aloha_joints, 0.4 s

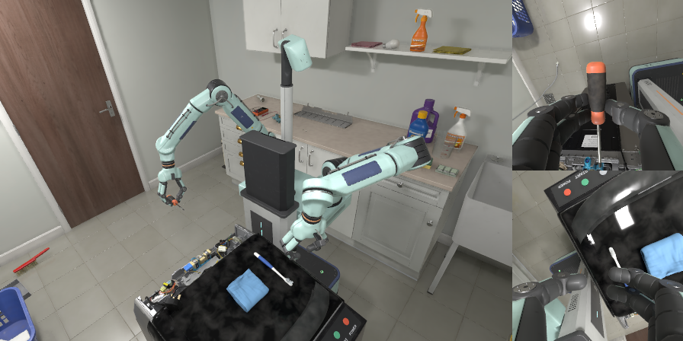R joints -69 -33 98 105 17 93 -23, -387 -348 1091, 0 16 -99, -87 49 8, 31, tips 0 -28 159, 15 26 160, -15 25 160. L joints 22 -30 -127 105 -41 50 23, -460 383 996, -19 -16 -97, 97 -16 -17, 20, tips 0 22 176, 15 -22 177, -15 -20 177. Torso joints 541. Camera -961 -733 1869, 59 60 -54, 69 -73 -6
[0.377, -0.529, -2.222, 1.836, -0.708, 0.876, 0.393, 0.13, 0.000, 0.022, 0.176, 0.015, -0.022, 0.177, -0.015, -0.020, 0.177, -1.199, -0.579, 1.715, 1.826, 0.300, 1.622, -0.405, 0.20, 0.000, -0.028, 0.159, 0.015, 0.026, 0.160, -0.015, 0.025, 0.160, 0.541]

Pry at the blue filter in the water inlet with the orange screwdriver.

[0.359, -0.755, -2.254, 1.822, -1.240, 0.800, 0.849, 0.04, 0.000, 0.007, 0.170, 0.015, -0.008, 0.172, -0.015, -0.007, 0.173, -1.199, -0.578, 1.715, 1.824, 0.297, 1.625, -0.404, 0.20, 0.000, -0.027, 0.159, 0.015, 0.026, 0.160, -0.015, 0.025, 0.160, 0.540]
